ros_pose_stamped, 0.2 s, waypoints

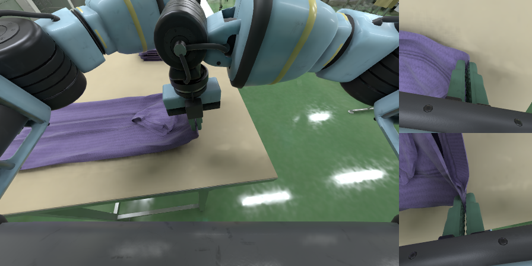R 448 9 886, 1 -7 -100, 15 -99 7, 5. L 661 38 885, 7 -3 -100, 13 -99 4, 4. Base. Head 0 55. Camera 223 0 1171, 57 0 -82, 0 -100 0
right_pose: {position: {x: 0.4485, y: 0.0088, z: 0.8864}, orientation: {x: 0.997, y: 0.074, z: 0.004, w: 0.034}}
right_gripper: {position: 0.0047}
left_pose: {position: {x: 0.6611, y: 0.0377, z: 0.8848}, orientation: {x: 0.997, y: 0.067, z: 0.034, w: 0.017}}
left_gripper: {position: 0.0042}
base: {forward: 0.0000, left: 0.0000, turn_left: 0.000}
head: {pan: 0.000, tilt: 0.961}

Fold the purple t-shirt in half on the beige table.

right_pose: {position: {x: 0.4465, y: 0.0190, z: 0.9004}, orientation: {x: 0.996, y: 0.074, z: 0.003, w: 0.043}}
right_gripper: {position: 0.0000}
left_pose: {position: {x: 0.6592, y: 0.0470, z: 0.8998}, orientation: {x: 0.997, y: 0.068, z: 0.028, w: 0.029}}
left_gripper: {position: 0.0060}
